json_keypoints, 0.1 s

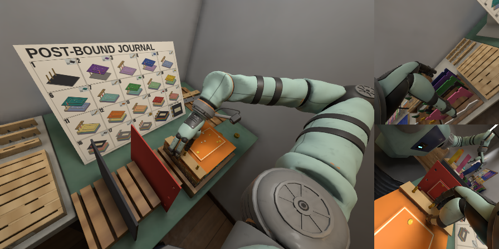R 341 -251 96, -8 13 -99, -5 99 14, 23, tips 14 23 104, 18 58 105, 3 58 105. L 430 270 233, 0 0 -100, -100 0 0, 81, tips 13 10 103, 18 -89 104, 3 -90 105. Base. Head -44 32. Camera 221 -63 413, 42 -59 -69, -66 -72 22
{"right": {"points": [350.6, -267.5, 214.7, 342.0, -272.5, 93.2, 340.0, -230.4, 99.1], "thumb": [13.9, 23.1, 104.3], "index": [17.7, 58.4, 105.2], "middle": [3.0, 58.1, 105.2]}, "left": {"points": [430.6, 270.6, 353.3, 380.2, 270.2, 233.3, 480.8, 270.3, 233.2], "thumb": [12.7, 10.3, 103.3], "index": [17.8, -89.0, 104.3], "middle": [3.4, -89.5, 105.2]}, "base": [0.0, 0.0, 0.000], "head": [-0.772, 0.550]}

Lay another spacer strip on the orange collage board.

{"right": {"points": [350.8, -267.0, 214.3, 341.8, -265.1, 93.8, 340.5, -236.8, 97.8], "thumb": [14.5, 25.5, 103.3], "index": [17.7, 56.9, 104.7], "middle": [3.0, 57.6, 104.7]}, "left": {"points": [430.7, 270.5, 353.2, 380.3, 270.3, 233.2, 480.9, 270.3, 233.2]}, "base": [0.1, 0.1, 0.000]}
